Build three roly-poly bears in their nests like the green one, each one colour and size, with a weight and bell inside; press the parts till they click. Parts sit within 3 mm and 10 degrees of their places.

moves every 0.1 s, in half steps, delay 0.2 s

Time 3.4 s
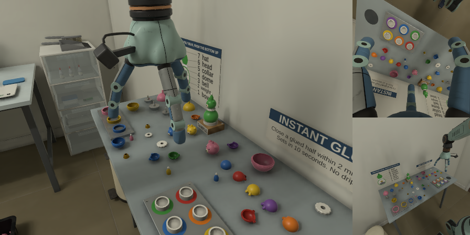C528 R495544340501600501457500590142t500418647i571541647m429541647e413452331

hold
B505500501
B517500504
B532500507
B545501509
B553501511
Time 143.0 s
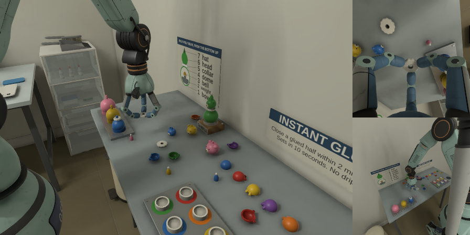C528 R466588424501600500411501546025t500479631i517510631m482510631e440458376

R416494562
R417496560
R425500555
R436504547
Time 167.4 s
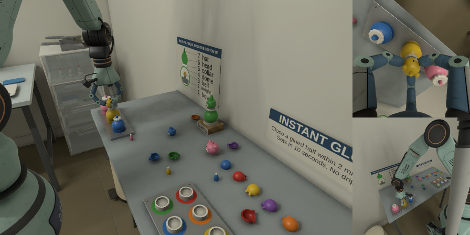C528 R436589446500600500444500583033t500475631i521512632m479512631e430461388

R500480500
R500472500
R500464500
R506464497
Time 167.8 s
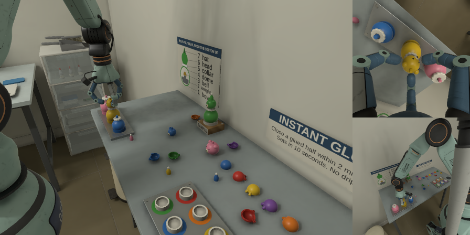C528 R436585446500600500444500583043t500470632i526515633m475515632e429460386

R513472494500502500500
R533482487500506500500
R552490479500510500500
R569498470500512500500
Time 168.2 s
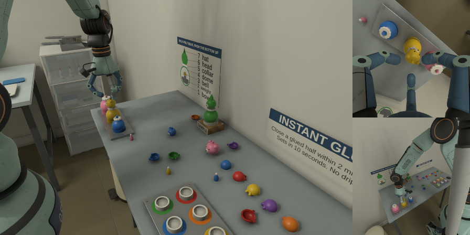C528 R438579445500600500445500583043t500470632i526515633m475515632e430457381

R582508464500514500500
R588518464498516500500
R590528463498516500500
R592538461500516500500
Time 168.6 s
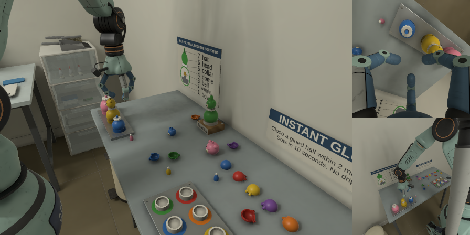C528 R454580438500600500453500588043t500470632i526515633m475515632e436457378

R592544461500516498500
R592548461500516498500
R588548464500514498500
R580544467500514498500
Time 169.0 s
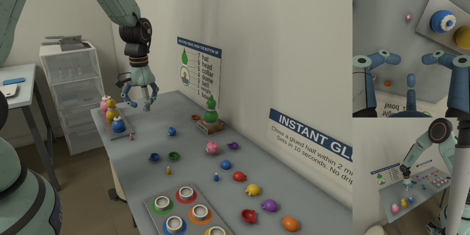C528 R474588430499600500465500594043t500470632i526515633m475515632e446463380

R567536473500512498500
R546526482500508498500
R529516488500506498500
R513508494
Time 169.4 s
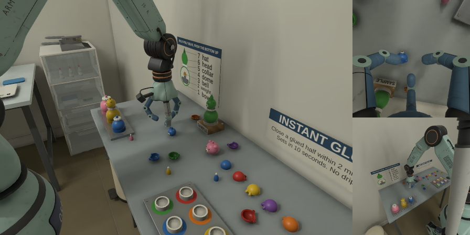C528 R492598423500600500474500597043t500470632i526515633m475515632e455469381

hold
hold
hold
R500506500
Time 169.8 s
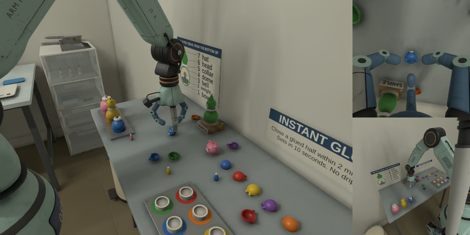C528 R494599422500600500476500597043t500470632i526515633m475515632e456469381

R500516500t500502500i499500500
R500526502t500504499i496498498m504498499
R500532502t500504500i496498500m504498500
R500528500t500503499i496497498m504497498
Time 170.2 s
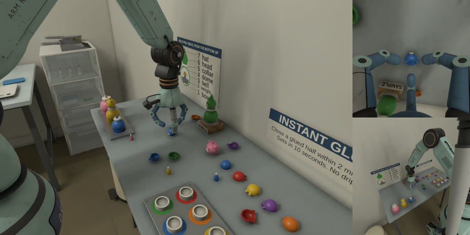C528 R494603422500600500476500597039t500473632i524514632m476514632e457471382

R500520498t500501501i499499501m501499501
R500512500t500503499i495497498m505497498
Rt500499501i501501501m499501501
R500500500t500499500i501501501m499501501
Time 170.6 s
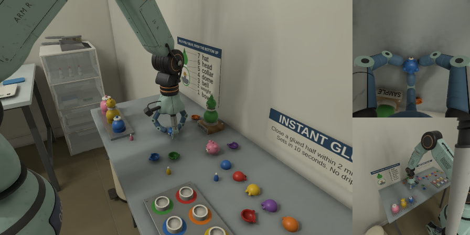C528 R494607422500600500476500597032t500475632i521512632m479512632e459474384

Rt500504500i497499501m503499501
Rt500505500
Rt500505500
Rt500501500i496497500
Rt500502498i495497497m505497497
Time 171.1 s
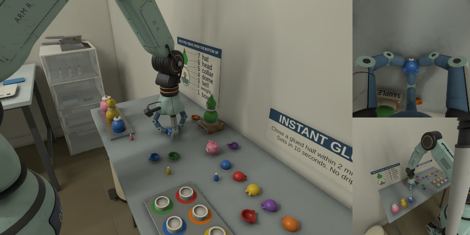C528 R494607422500600500476500597026t500479632i518511632m482511633e459474384

Rt500507495i489493492m511493492
Rt500509494i488493490m514492490
Ri488493492m513493492
hold
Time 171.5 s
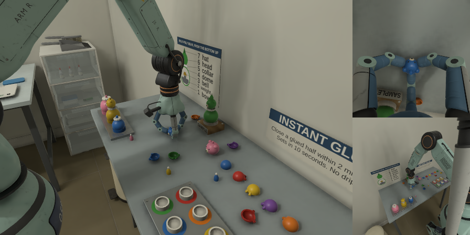C528 R494607422500600500476500597023t500480631i516510631m483509631e459474384

hold
R500494500t500509495m513493492
R500484500i488493492
R498474500m514493491
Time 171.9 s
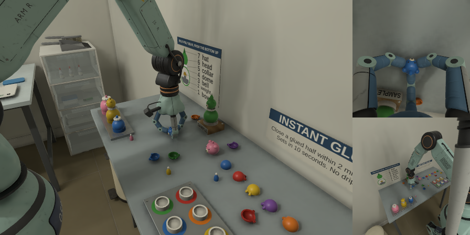C528 R494606422500600500476500597022t500480631i516510631m483509631e459474384

R492466501i487492492
R474462504500502500500
R456460506500504502500
R435462509500506502500
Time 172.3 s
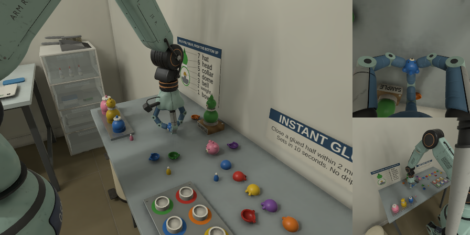C528 R491599423500600500476500597022t500480631i516509631m483509631e455469381

R417464511500508500500
R409466513500510500500
R405470515500510500500
R403478515500508502500
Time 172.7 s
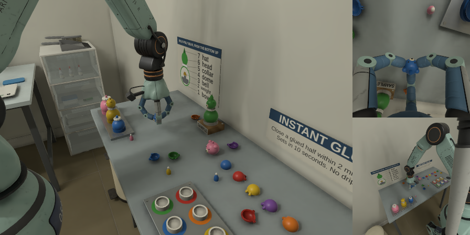C528 R474591425500600500482500598022t500480631i516509631m483509631e445461378

R403484513500508502500
R415490512500508502500
R427496510500506502500
R448500507500504502500
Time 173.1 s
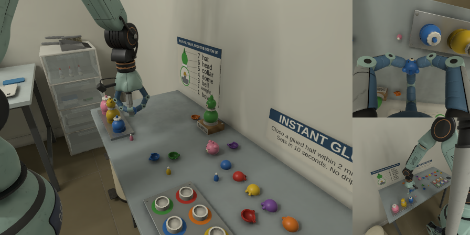C528 R456588427500600500488500599022t500480631i516509631m483509631e436457376

R468500504500504500500
R486500502
R496500501500500502500
hold
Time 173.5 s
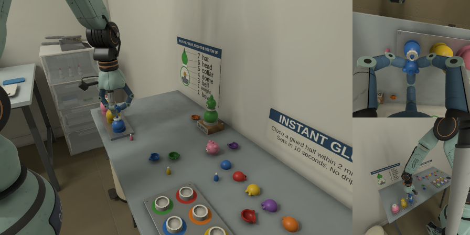C528 R445587429501600500491500600022t500480631i516509631m483509631e433456377

hold
R500502500
R500504500
R500506502
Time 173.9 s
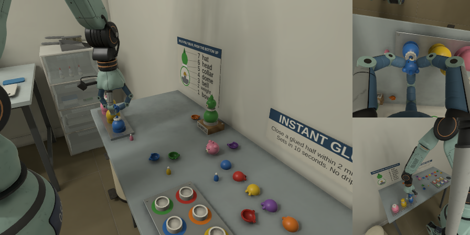C528 R445587429500600500491500600022t500480631i516509631m483509631e433456377

R500508502500498500500
R500508502
R500508500
R500508500
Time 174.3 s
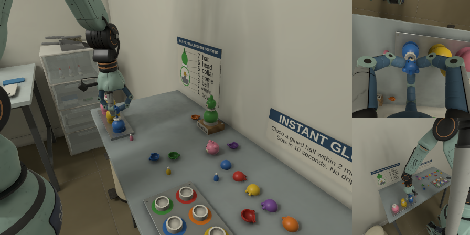C528 R445589429500600500490500599022t500480631i516509631m483509631e433457378

R500508500
R500508500
R500508500
R498510500
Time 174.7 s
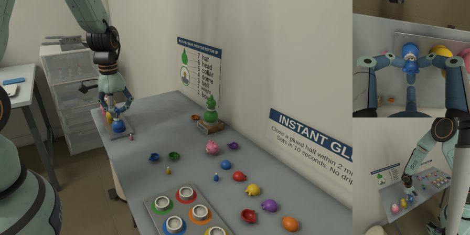C528 R445590429500600500490500599022t500480631i516509631m483509631e434457379

R498512500
R500500500
Ri487491491m513492492
hold
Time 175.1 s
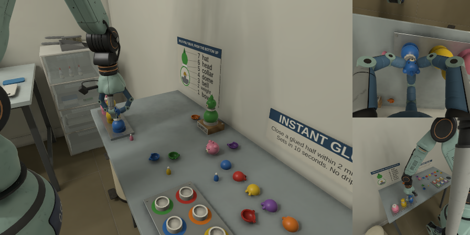C528 R445591429500600500490500599022t500481630i516510631m484510631e434457379

hold
hold
hold
R500488498
R500474498
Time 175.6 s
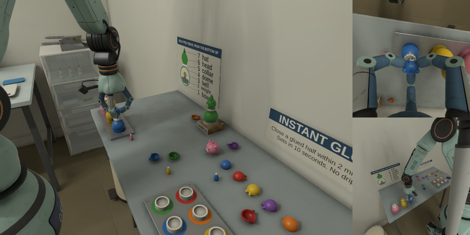C528 R445590429500600500490500599022t500480631i516509631m483509631e434457379

R500468500
R500470502
R498482500
hold
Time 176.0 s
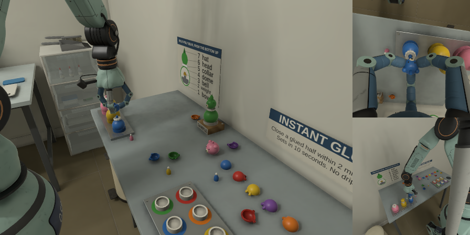C528 R445584429500600500490500599022t500480631i516509631m483509631e432455375

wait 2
R502502500
R502506500
R500508500
R500510500
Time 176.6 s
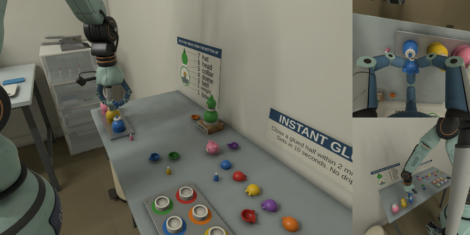C528 R445584429500600500490500599022t500480631i516509631m483509631e432455375

R500510500
R500510500
R500510500
R500510500
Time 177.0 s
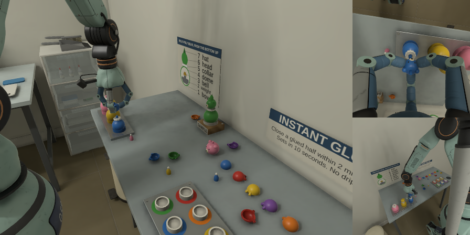C528 R445586429500600500490500599022t500480631i516509631m483509631e433455376

R500510500
R500510500
R502508500
R502508500
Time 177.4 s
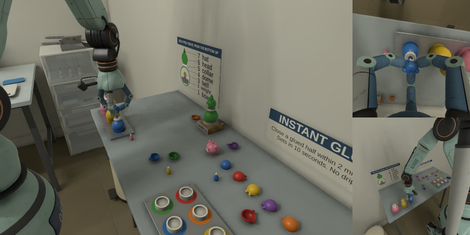C528 R445589429500600500490500599022t500480631i516509631m483509631e433456378

R500508500
R498508500
R500508500
R500508500
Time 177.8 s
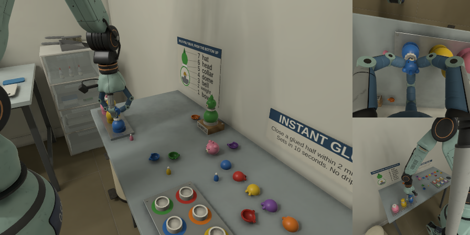C528 R445590429500600500490500599022t500480631i516509631m483509631e434457379

R500508500
R500506500
R500506500
hold
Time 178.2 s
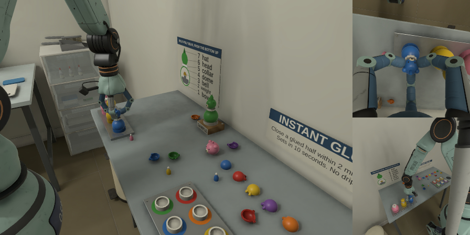C528 R446592429500600500490500599022t500480631i516509631m483509631e434458380

R500506500
R500508500
hold
hold
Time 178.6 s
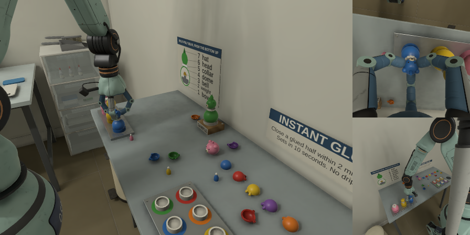C528 R446592429500600500490500599022t500480631i516509631m483509631e434458381

R500504500t500507497i490493493m510495494
R500500500t500502499i496497498m504498498
Rt500499500i501500500m499500500
R500500500t500497500i502502500m498501500
R500498500t500495500i504502500m496502500
R500496500m497502500
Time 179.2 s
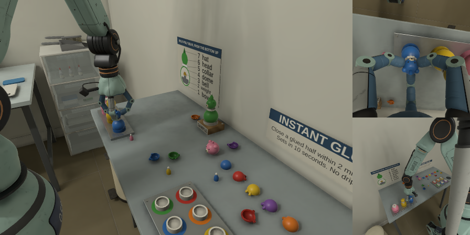C528 R446592429500600500490500599027t500477631i518510631m481510631e434458380

R500490500t500498500i503502500m497502500
R500480500t500496501i505503501m495503501
R500470500t500494501i507504501m494504501
R500466500t500495501
